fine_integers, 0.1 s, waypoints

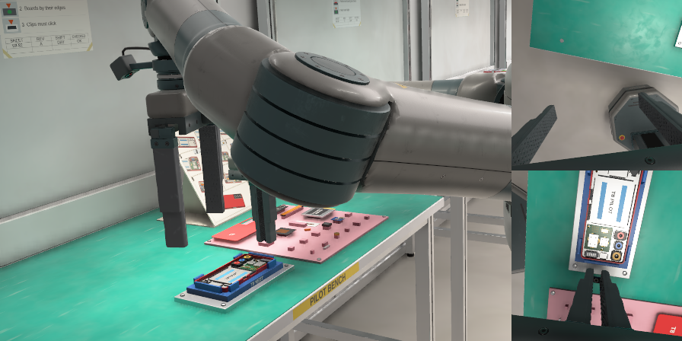R 574 -152 64, -1 0 -100, 94 -33 -1, 11. L 529 321 246, 0 0 -100, 0 -100 0, 128. Camera 233 1052 476, 27 -94 -22, -96 -27 -7
57402,-15159,6396,-25580,-18142,139,1113,52876,32124,24609,-31402,-5,35,12800

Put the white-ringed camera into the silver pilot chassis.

58797,-12738,5372,-25614,-18178,-87,842,52877,32141,24604,-31407,-6,20,12800
